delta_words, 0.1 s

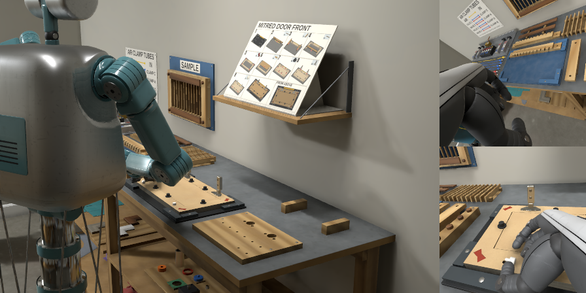R -280 638 1952, -32 69 65, 90 0 44, 14, tips 17 26 107, 18 68 108, 6 43 74. L -617 340 2057, 0 100 0, -17 0 -99, 21, tips 16 -22 106, 17 -72 108, 7 -44 74. Base. Camera 656, 0 25 97, 100 0 0

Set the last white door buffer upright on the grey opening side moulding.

R right 0 tipaway 0 close 1t500500500i500500500m500500499 L right 0 open 1t500500500i500500500m500500500 B500500500
